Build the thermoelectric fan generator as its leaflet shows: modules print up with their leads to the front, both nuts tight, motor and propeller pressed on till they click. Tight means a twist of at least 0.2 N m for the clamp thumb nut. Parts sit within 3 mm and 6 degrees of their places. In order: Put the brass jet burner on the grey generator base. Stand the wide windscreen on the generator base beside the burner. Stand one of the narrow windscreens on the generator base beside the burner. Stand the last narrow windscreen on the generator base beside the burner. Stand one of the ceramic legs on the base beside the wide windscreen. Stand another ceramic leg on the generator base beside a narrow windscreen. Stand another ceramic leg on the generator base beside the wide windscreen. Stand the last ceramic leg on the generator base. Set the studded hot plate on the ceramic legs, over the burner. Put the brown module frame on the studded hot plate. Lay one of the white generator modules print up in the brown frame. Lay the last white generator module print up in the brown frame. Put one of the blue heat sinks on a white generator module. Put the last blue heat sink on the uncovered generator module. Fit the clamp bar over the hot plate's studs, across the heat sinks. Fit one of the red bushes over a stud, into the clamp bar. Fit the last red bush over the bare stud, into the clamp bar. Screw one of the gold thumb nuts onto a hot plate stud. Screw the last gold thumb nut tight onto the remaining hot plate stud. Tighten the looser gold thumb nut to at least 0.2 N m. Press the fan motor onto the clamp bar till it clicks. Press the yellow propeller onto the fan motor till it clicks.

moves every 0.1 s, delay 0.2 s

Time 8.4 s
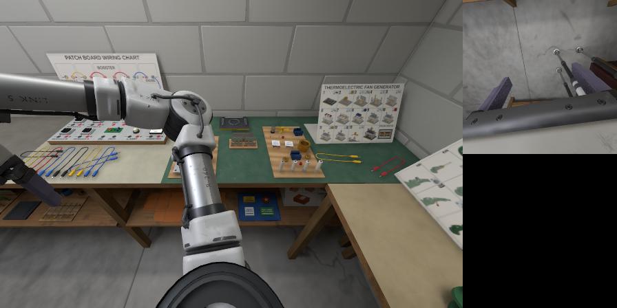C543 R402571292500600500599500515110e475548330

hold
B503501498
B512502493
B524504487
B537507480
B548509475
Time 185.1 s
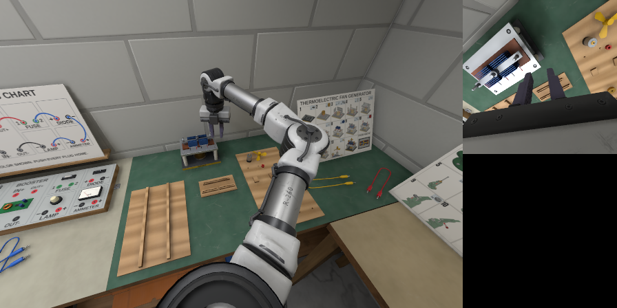C545 R494616387500600500597500476026e544567316

R548515490500526500500
R548516490500525500500
R547517490500525500500e527512477
R546519490500525500500
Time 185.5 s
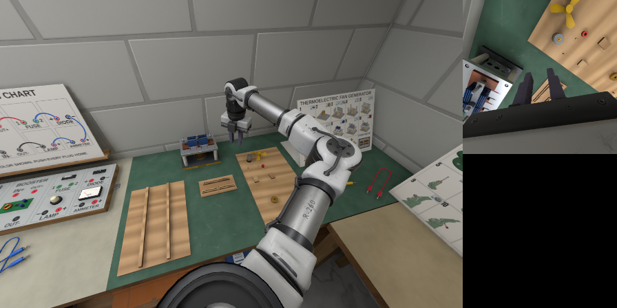C545 R511622383500600500585500447026e557570307

R545521490500526500500
R540523491500526500500
R534524493500525500500
R525523495500524500500
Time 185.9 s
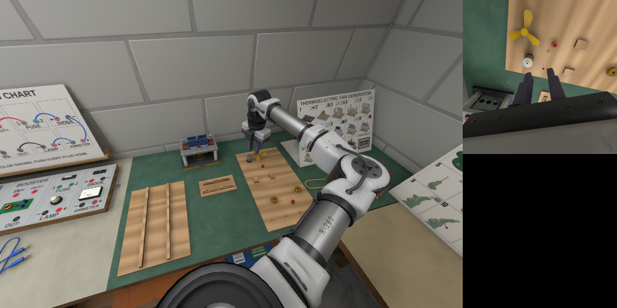C543 R531628386500600500560500420026e568573304

R517520496500522500500
R509516498500517500500
R505514499500512500500
R502511500500507500500
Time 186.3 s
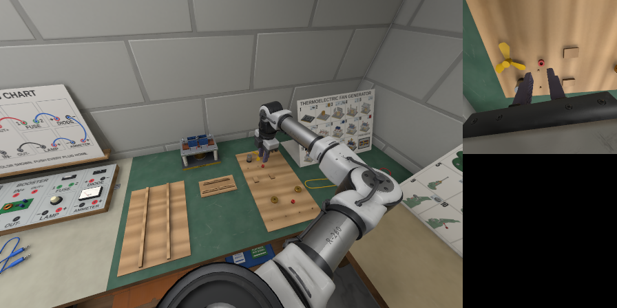C543 R538637384500600500533500405026e572577300

R501507500
R500503500
R500501500
hold
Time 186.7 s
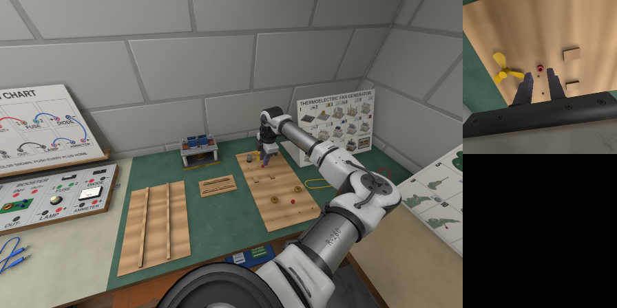C543 R539640384500600500527500404026e572579300

hold
R500504500
R500508500
R500511499
R500511499
R500510500
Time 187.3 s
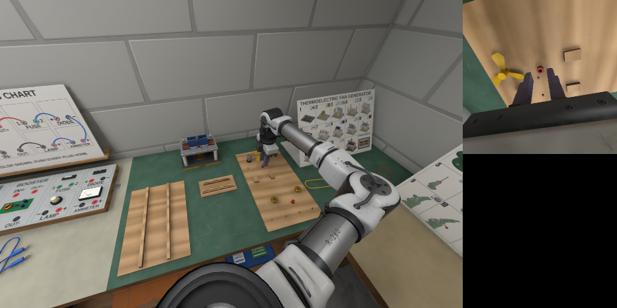C543 R539642384500600500527500404026e572580300

R500508500
R500506500
R500504500
R500502500
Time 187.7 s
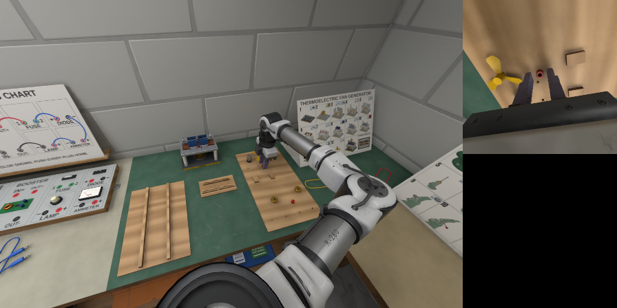C543 R539646384500600500527500404026e572582300

R500501500
hold
hold
R500500500500500500480
hold
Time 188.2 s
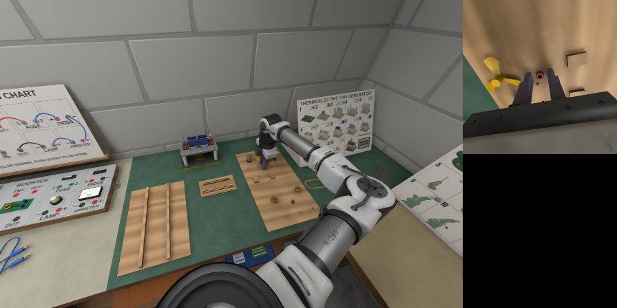C543 R539647384500600500527500404026e572582300

hold
hold
hold
hold
hold
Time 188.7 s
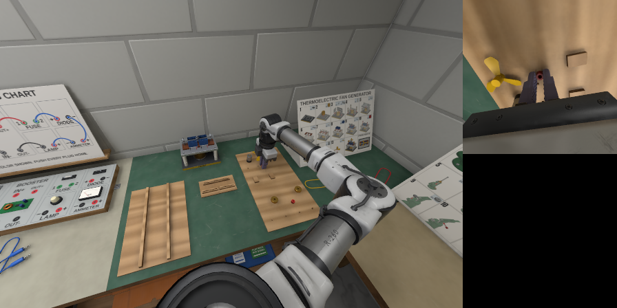C543 R539647384500600500527500404012e572582300

hold
R500496500
R500491500
R498484500
R496479501
R489473502
R480469503
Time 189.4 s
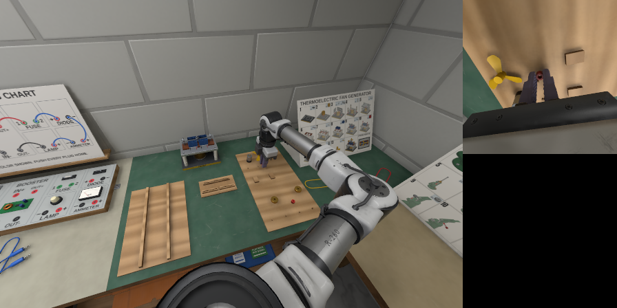C543 R539642384500600500527500404012e572579300

R468466504
R459467505
R452470507
R448473508
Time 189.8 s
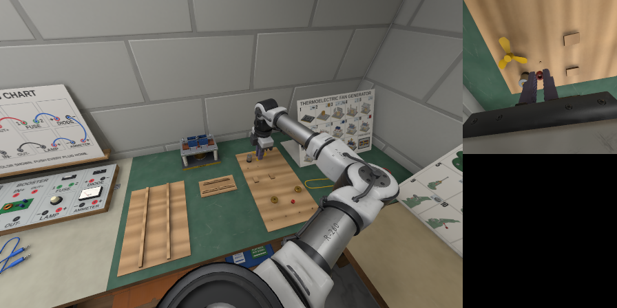C543 R529630385500600500527500404012e567572306

R446476508
R445479507
R445482508
R444483508
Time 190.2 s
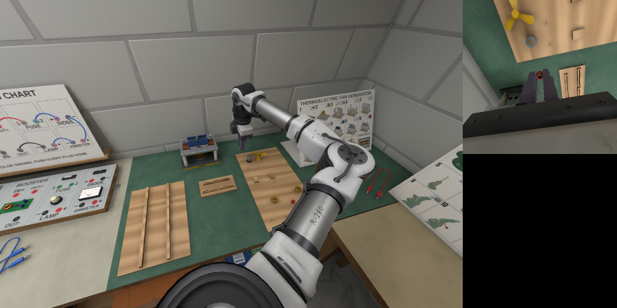C543 R505618389500600500527500404012e556566316

R444483508
R444483508
R443484508
R443486508
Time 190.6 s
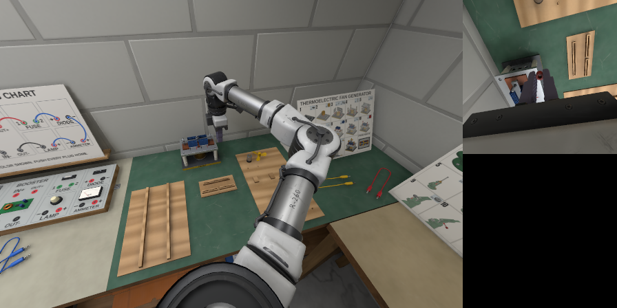C543 R485612392500600500527500404012e540562326

R446490507
R451495507
R461501506
R471506505
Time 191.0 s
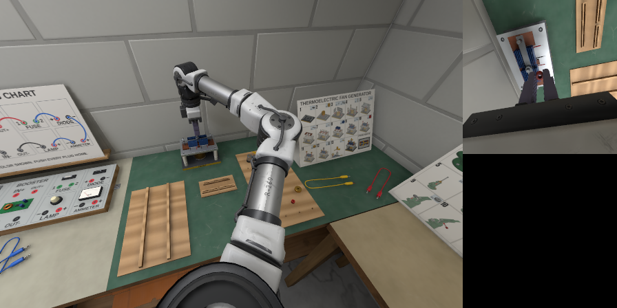C543 R462606395500600500527500404012e522560333

R482510503
R490512501
R496511500
R498509500
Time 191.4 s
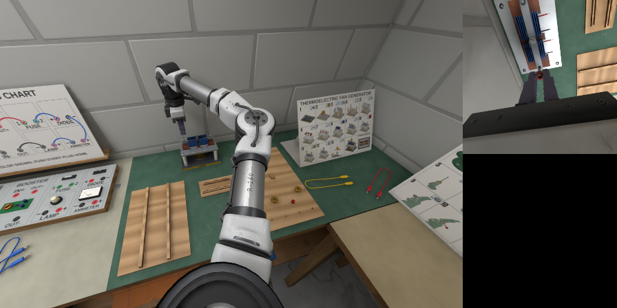C543 R451610397500600500527500404012e514562335

hold
hold
hold
R501500500
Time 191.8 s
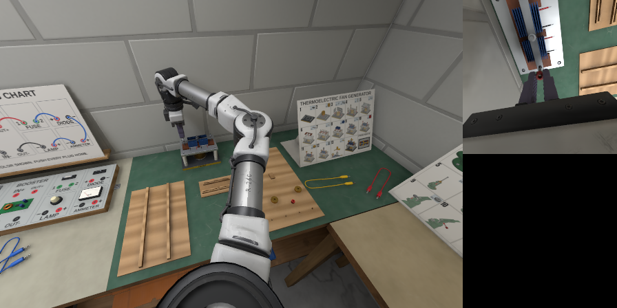C543 R450612397500600500527500404012e514563335

R501502500
R500505500
R500506500
R500506500
R501506500
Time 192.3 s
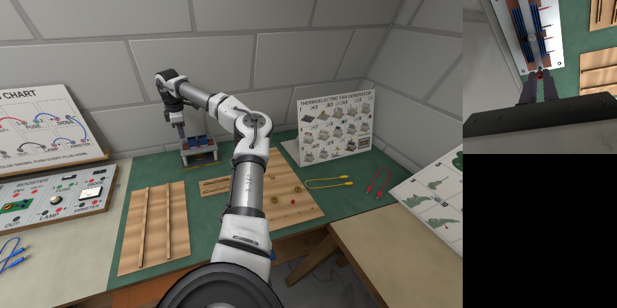C543 R450614397500600500527500404012e514564335

R500506500
R500506500
R500506500
R500507500
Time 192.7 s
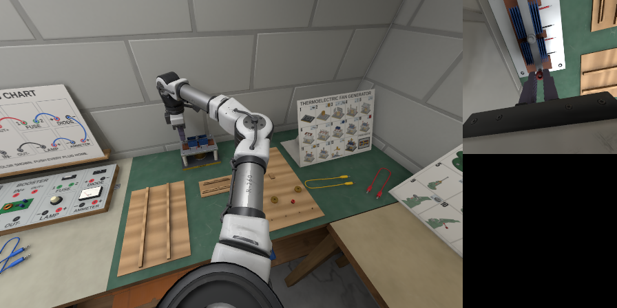C543 R450616397500600500527500404012e515565335

R500506500
R500507500
R500509500
R500510500
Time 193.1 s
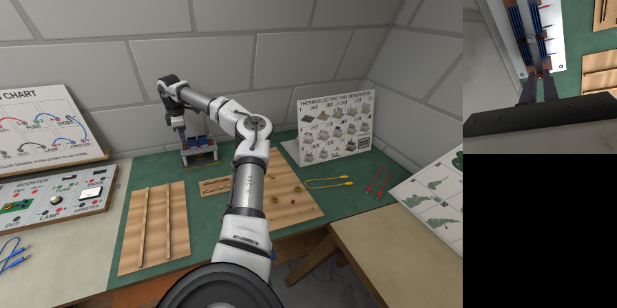C543 R450617397500600501527501404012e515566335

R500501501500500500500
R500498501
R500494500500500500500
hold
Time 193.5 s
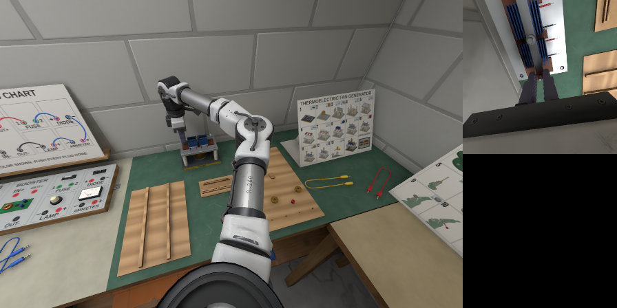C543 R449616396500600501528501404012e514564334

hold
hold
hold
R500500499
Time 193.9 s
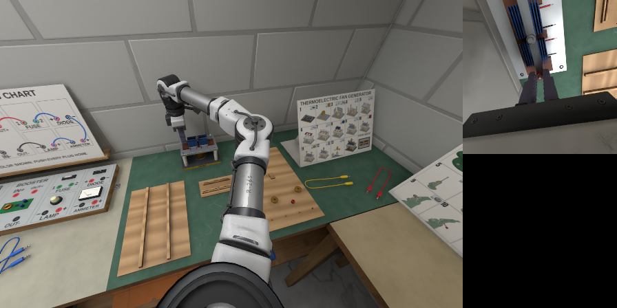C543 R449617396500600500528500404012e514564334

R499500498
R500502499
R500504499
R500506500
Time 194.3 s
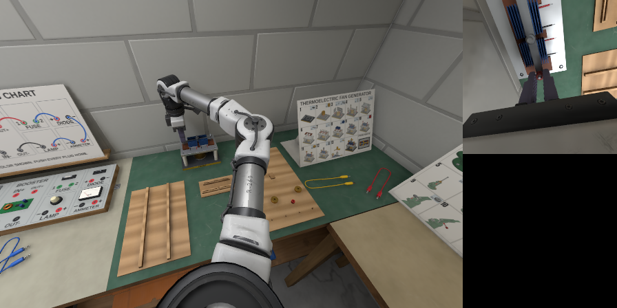C543 R450618397500600501527501404012e515566335

R500506500
hold
R500501499
hold
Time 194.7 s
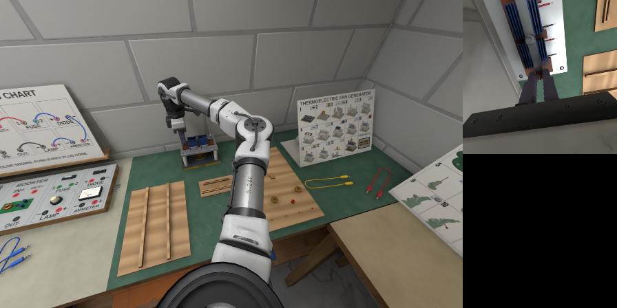C543 R450620397500600500527500404012e515567335

hold
R500501500499500500515
R500501500499500500513
hold
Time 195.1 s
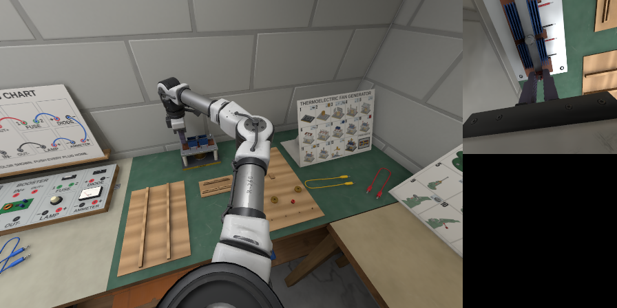C543 R450620397500600500527500404012e515567335

hold
hold
hold
hold
